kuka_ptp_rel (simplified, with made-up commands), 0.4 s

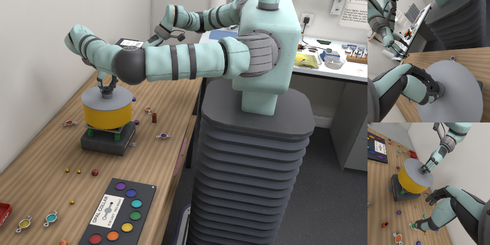R joints 47 46 -43 131 78 -102 74, 393 -85 253, 0 0 -100, 83 56 0, 49, tips 13 8 105, 20 70 106, 5 71 105. L joints 79 40 -74 71 145 -93 -53, 497 94 230, 6 10 -99, 53 84 12, 22, tips 12 -22 104, 20 -56 105, 5 -56 105. Torso joints 344. Base. Camera 99 1081 822, 10 -82 -57, -98 -17 7

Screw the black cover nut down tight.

R: PTP_REL {A1 -0.04, A2 -0.06, A3 -0.06, A4 -0.02, A5 -0.10, A6 0.00, A7 0.00}
R: GRIP(49.8)
L: PTP_REL {A1 4.29, A2 -12.62, A3 -1.72, A4 -15.50, A5 12.50, A6 -35.72, A7 -28.58}
L: GRIP(7.3)
